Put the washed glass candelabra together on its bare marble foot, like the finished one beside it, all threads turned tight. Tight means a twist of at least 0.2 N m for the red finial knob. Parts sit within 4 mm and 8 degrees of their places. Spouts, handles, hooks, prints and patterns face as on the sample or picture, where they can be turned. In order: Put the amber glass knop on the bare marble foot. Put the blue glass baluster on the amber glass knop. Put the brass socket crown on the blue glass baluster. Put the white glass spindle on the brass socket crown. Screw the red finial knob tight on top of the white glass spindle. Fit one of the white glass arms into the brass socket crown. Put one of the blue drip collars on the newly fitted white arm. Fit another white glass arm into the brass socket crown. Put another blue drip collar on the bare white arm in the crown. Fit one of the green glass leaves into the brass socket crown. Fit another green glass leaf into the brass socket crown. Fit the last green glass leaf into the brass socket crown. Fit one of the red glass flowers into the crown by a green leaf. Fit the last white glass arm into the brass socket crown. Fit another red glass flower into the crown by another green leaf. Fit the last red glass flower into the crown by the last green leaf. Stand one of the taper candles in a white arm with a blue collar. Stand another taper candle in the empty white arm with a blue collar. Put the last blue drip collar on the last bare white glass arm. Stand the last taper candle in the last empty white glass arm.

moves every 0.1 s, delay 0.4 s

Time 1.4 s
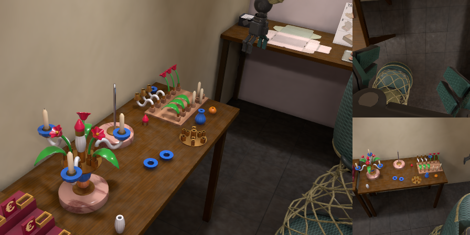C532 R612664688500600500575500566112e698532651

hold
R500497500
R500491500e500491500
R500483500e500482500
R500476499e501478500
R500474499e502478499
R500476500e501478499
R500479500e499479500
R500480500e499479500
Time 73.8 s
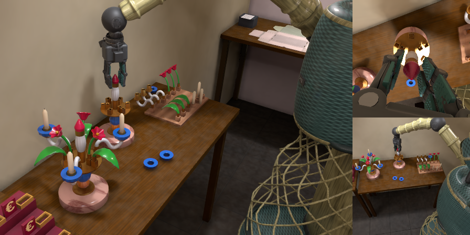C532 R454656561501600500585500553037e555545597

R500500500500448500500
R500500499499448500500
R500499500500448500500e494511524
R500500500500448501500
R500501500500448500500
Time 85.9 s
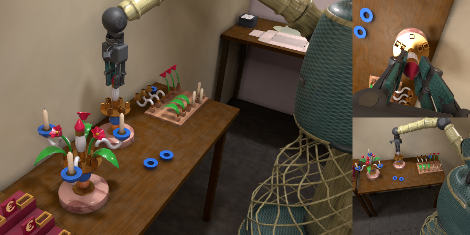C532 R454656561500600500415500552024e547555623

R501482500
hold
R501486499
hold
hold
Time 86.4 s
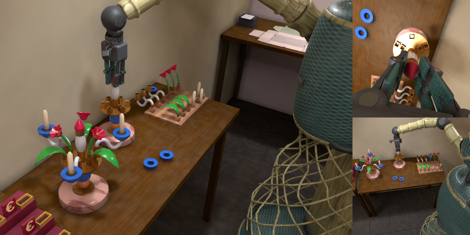C532 R453654562501600501416500554024e547554622

hold
R501492499
hold
hold
hold
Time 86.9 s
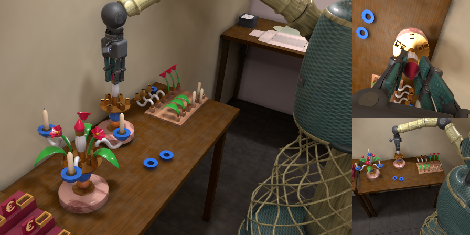C532 R453652561500600501416500554024e548553622

R503491499500504500500
R505489498500508500500
R508488496501512500500
R510489495501515500500
R511491494501516500500
R511491494500516499500e504492495
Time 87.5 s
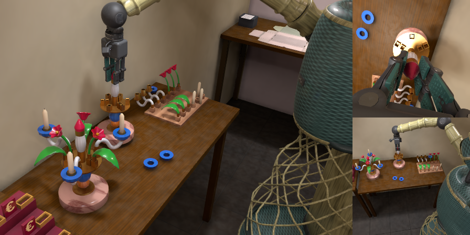C532 R453652561500600500417500556024e548553622

R510491495500517500500
R510493495500516501500
R509494495501514500500
R508495495501512499500
R506498497500507500500
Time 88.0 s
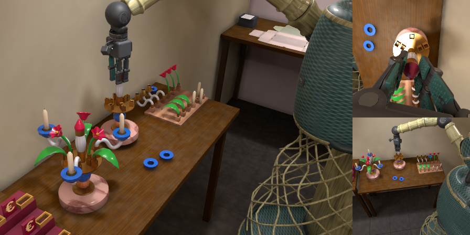C532 R458650559501600501436500577024e551548619

R503500499500503501500
R502501501
R502502500
R502503499
R501502499
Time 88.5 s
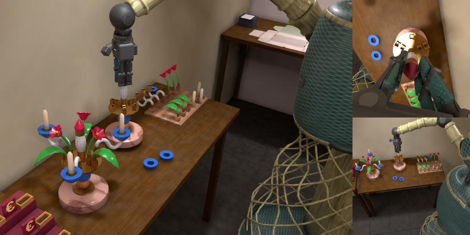C532 R462652556501600500456500590024e553544616

hold
R501498500
hold
hold
R501503500500500500515
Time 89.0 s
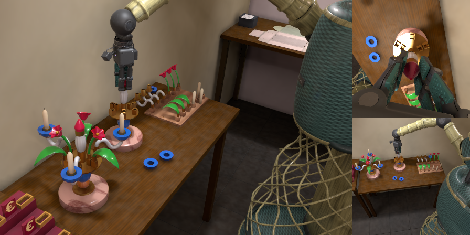C532 R462656557501600501457500590024e552546615

hold
hold
hold
hold
hold
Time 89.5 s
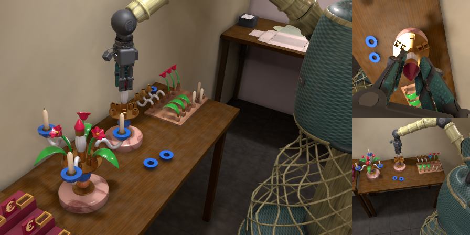C532 R462656557500600500457500590035e552546615

hold
hold
R500489500
R500478500
R500470500e506490504
R501470501500502500500
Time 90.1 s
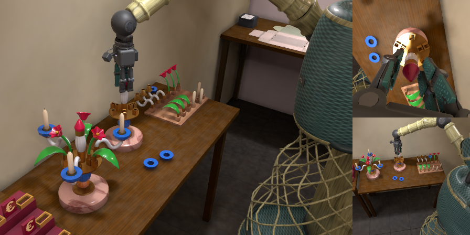C532 R462657557501600500457500590039e552546615

R503470511500506499500
R507473522500510499500
R512483535500513499500
R516494543500515499500
R517508548501516499500e515485528
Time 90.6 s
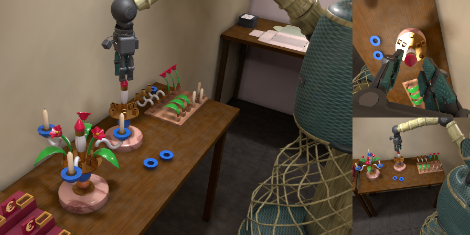C532 R462644557501600500459500591039e555541616

R518519547501517499500e512490527
R518526544500517499500
R518530541500517499500
R518533539500516499500
R517536537500516499500
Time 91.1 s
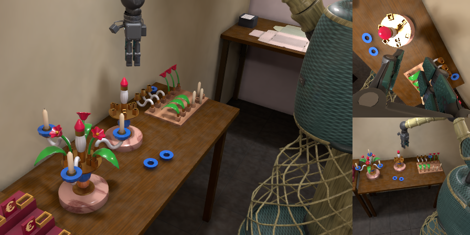C532 R469641579502600500485500599039e563531628

R516539535501517499500
R515541533501517499500e496509510
R514543530500516499500
R512543526500516500500
R508539518500513500500
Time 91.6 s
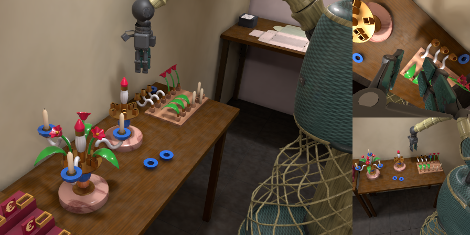C532 R478659602503600499517501598040e565530638

R504530508500509500500
R503516502500505500500
R502504501
R501499500
hold
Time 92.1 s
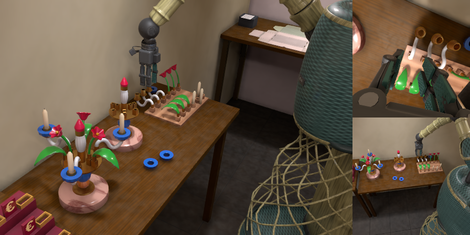C532 R484682615504600498544501590039e561537642

hold
hold
R500508499501500500486
R501517499
R501522498500501499500
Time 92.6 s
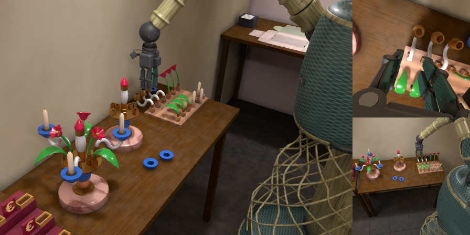C532 R484685616504600497547501588039e560539641

R501523499
R501521499e491513500
R502519499e492512500
R501517499e493510499
R501516499e493510498
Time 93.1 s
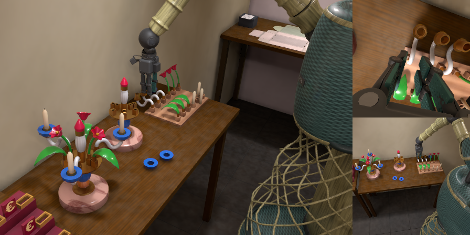C532 R484692615505600498547500588025e557542639

R500515500e494509498
R501513500e495509499
R501508499e497505499
Re499501500
hold
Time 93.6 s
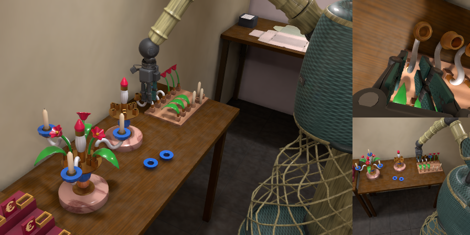C532 R485702615504600498548500588025e552549638

hold
R500500500500500500474
hold
hold
hold
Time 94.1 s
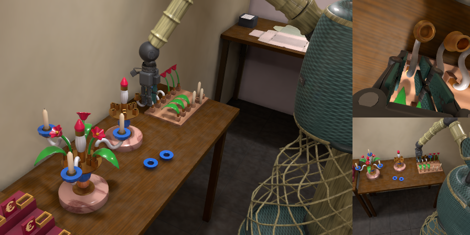C532 R485705615504600498548500588025e550551638

R500499500
R500490500
R500479500501501501500
R500470499501503501500
R499466497500506500500
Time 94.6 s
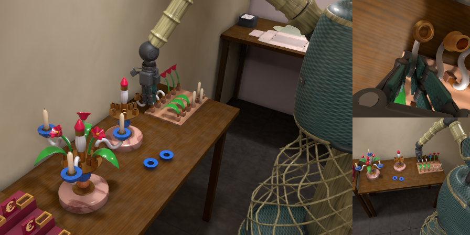C532 R485705615505600498548500588011e551551638

R495460492500511500500e515477494
R491454486501515500500e516474486
R489453480501517500500
R487455476501517500500
R484458473501517500500
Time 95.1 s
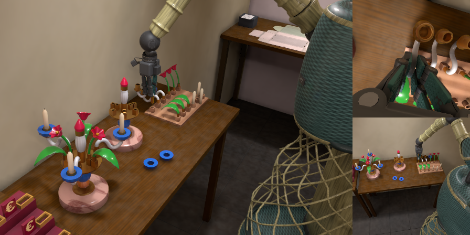C532 R484691614504600498554500584010e555543638

R482461471500518500500
R480465468500518501500
R478469465501517501500
R476479461501517500500e495505465
R473488459500518500500
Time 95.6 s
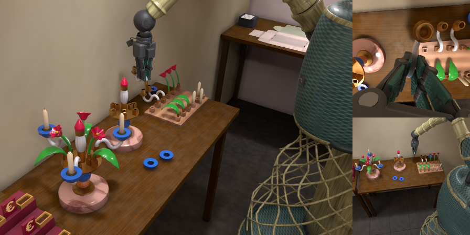C532 R478667602503600499578499563010e563531625

R474502462500516500500
R477512468501514501500
R485519478501512501500
R492519488500509501500
R497512496500505501500
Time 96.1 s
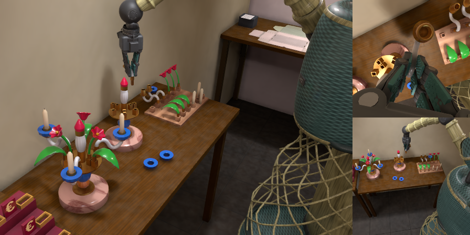C532 R465655581502600499594499533010e563531606

hold
hold
hold
R501506501499500500500
R502512501498500501500
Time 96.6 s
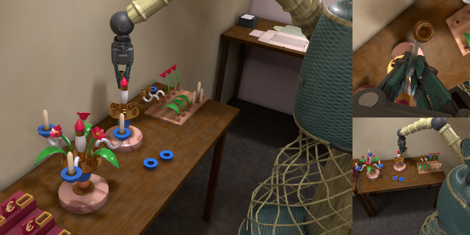C532 R459663572501600500599499517010e558540594

R502512501
R501508500
R500508499
R500511499
R500512500
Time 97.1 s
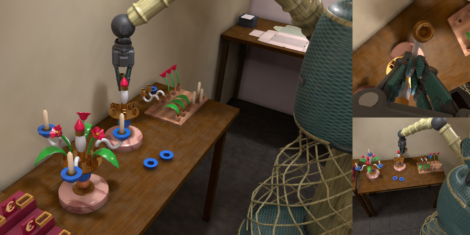C532 R460666573500600498599500517010e557541595

R501510500
hold
hold
R500500500500500500511
hold
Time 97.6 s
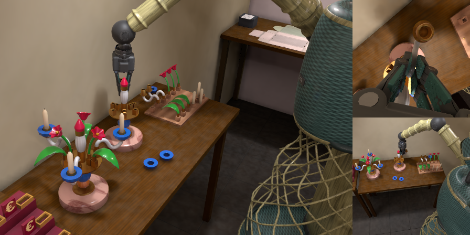C532 R460672573500600498599500517010e555544595

hold
hold
hold
hold
R500489500500500500540
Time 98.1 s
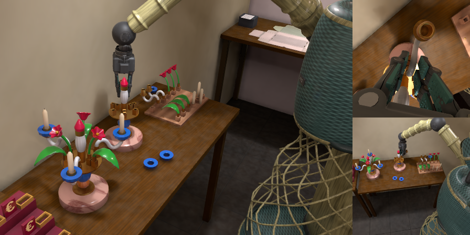C532 R460672573500600498599501517022e555544595

R500477500500499500540
R501468500500497500540e510485506
R503464500501493500534e512483508
R507458498501488500500
R513454495500483500500
R523455489500481499500
